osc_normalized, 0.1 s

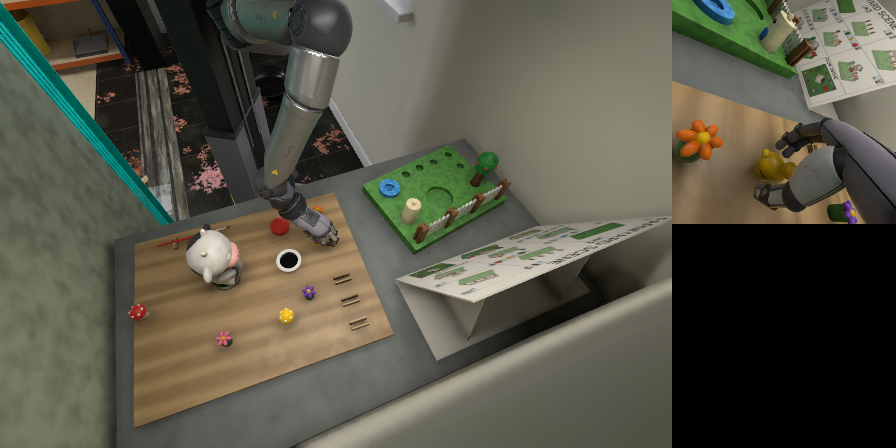R 281 -436 35, 1 0 -100, 98 -20 0, 43, tips 12 12 104, 20 67 105, 6 67 105, -8 34 56. Base. Camera 387 -808 702, -9 53 -84, 98 19 1

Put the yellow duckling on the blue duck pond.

[0.000, 0.000, 0.000, 0.000, 0.000, 0.000, 0.08, -0.001, 0.027, 0.000, -0.002, -0.023, 0.000, -0.001, -0.023, -0.001, 0.000, 0.000, 0.000, 0.000, 0.000, 0.000]
